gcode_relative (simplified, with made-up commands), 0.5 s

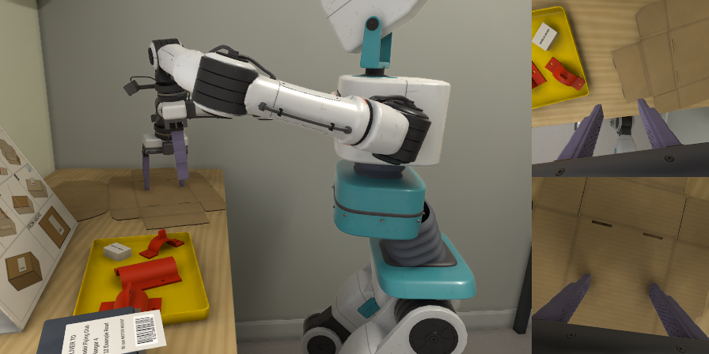R 662 -228 817, 12 -18 -98, -83 -56 0, 100. L 494 78 957, -5 -18 -98, 36 -92 15, 59. Base. Camera 181 967 1201, 12 -95 -27, -99 -14 3

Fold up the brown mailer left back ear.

T1 G91 G1 X-38.4 Y1.4 Z-0.9 A2.7 B2.1 C-4.1 S100.0
T2 G91 G1 X-10.0 Y9.9 Z-10.4 A-8.3 B5.7 C19.2 S0.0
M100 (base) 0.3 0.0 0.0
